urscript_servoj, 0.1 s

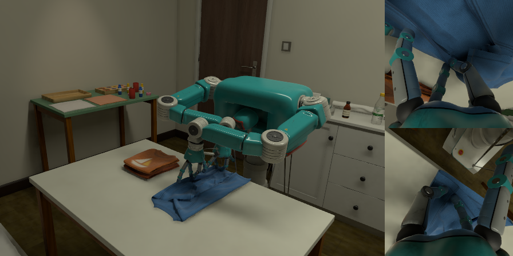R joints 82 21 -86 121 80 -90 34, 256 -45 17, -2 -14 -99, 15 98 -14, 10, tips 0 -11 124, 95 0 110, 0 13 123, -96 0 108. L joints 78 15 -64 80 -105 91 163, 449 -35 54, -1 -10 -100, 6 99 -10, 0, tips 0 8 126, 75 0 122, 0 -5 127, -75 0 122. Torso joints 374. Base. Camera 1294 719 655, -70 -63 -33, -68 73 3
servoj([1.4393, 0.3733, -1.4939, 2.1035, 1.3956, -1.5631, 0.6019]) # right
rq_move(235) # right
set_thumb([0.000, -0.011, 0.124]) # right
set_index([0.095, 0.000, 0.110]) # right
set_middle([0.000, 0.013, 0.123]) # right
set_ring([-0.096, 0.000, 0.108]) # right
servoj([1.3535, 0.2619, -1.1118, 1.3960, -1.8369, 1.5815, 2.8450]) # left
rq_move(255) # left
set_thumb([0.000, 0.008, 0.126]) # left
set_index([0.075, 0.000, 0.122]) # left
set_middle([0.000, -0.005, 0.127]) # left
set_ring([-0.075, 0.000, 0.122]) # left
set_torso([0.374])
set_base([0.000, 0.000, 0.0000])

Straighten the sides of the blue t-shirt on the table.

rq_move(255) # right
set_thumb([0.000, -0.005, 0.124]) # right
set_index([0.096, 0.000, 0.109]) # right
set_middle([0.000, 0.007, 0.123]) # right
rq_move(254) # left
set_thumb([0.000, -0.012, 0.113]) # left
set_middle([0.000, 0.024, 0.110]) # left
